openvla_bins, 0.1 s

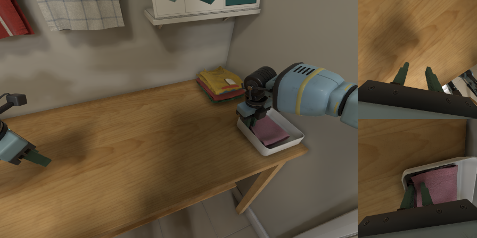R 279 21 665, 16 65 74, 91 -38 14, 18. L -363 98 434, 7 54 84, 88 36 -30, 43. Base. Head 0 45. Camera 521, 0 -71 -71

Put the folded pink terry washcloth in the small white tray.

126 127 126 128 128 128 48 128 128 128 128 128 128 100 128 128 128 128 128
